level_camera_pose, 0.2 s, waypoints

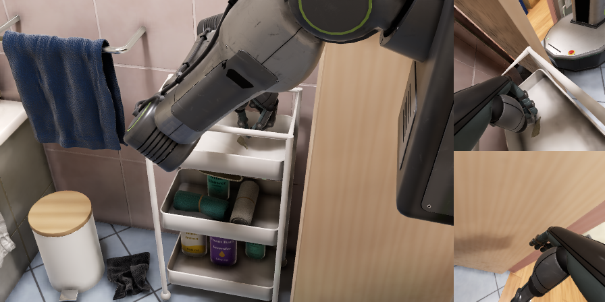R 867 576 664, 0 100 0, 28 0 96, 114, tips 18 -13 147, 25 124 148, 5 125 149, -15 125 145, -33 123 122. L 51 672 969, -17 98 12, -95 -19 26, 0, tips 19 -49 147, 28 -60 149, 7 -66 149, -12 -51 66, -26 -50 61. Camera 1254, 0 61 80, 100 0 0
R717644416500600500528500596114t500500500i500500500m500500500r500500500l500500500 L513668492483598512405481526000t500500500i500500500m500500500r500500500l500500500

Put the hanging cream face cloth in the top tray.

L518674491492599506404490526000t500494498i500501499m500503499r499500500l501501501
